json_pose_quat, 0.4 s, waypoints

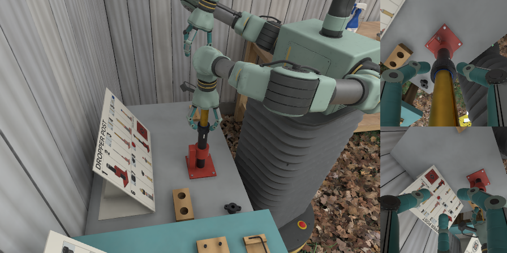R 355 -303 410, 29 -8 -95, -9 99 -10, 50, tips 0 -33 146, 29 16 146, -29 16 146. L 417 -95 237, 0 0 -100, -57 -82 0, 49, tips 0 32 146, 29 -16 147, -28 -16 147. Base. Camera 797 452 799, -38 -65 -66, -87 49 3
{"right": {"position": [0.355, -0.303, 0.410], "rotation": [0.144, -0.050, 0.987, -0.045], "gripper": 0.050, "thumb": [0.000, -0.033, 0.146], "index": [0.029, 0.016, 0.146], "middle": [-0.029, 0.016, 0.146]}, "left": {"position": [0.417, -0.095, 0.237], "rotation": [0.002, -0.954, 0.300, 0.001], "gripper": 0.049, "thumb": [0.000, 0.032, 0.146], "index": [0.029, -0.016, 0.147], "middle": [-0.028, -0.016, 0.147]}, "base": [0.000, 0.000, 0.000]}

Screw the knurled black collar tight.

{"left": {"position": [0.417, -0.094, 0.235], "rotation": [0.003, -0.975, -0.220, 0.001]}, "base": [0.000, 0.000, -0.001]}
